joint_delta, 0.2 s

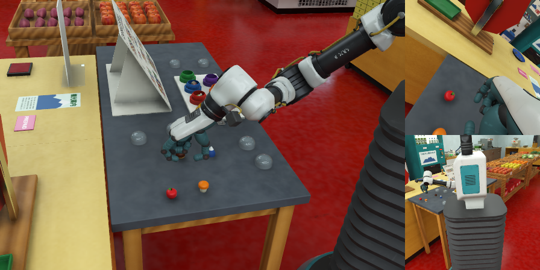R joints 8 42 106 14 -86 55, 452 -490 895, 1 0 -100, 68 -73 0, 20, tips 16 22 106, 17 72 108, 7 43 74, -10 41 66, -21 39 60. Torso joints 341. Base. Camera 1053 -37 1463, -69 -47 -55, -59 81 5

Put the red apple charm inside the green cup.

R595407388429525409500t500500500i500500500m500500500l500500500
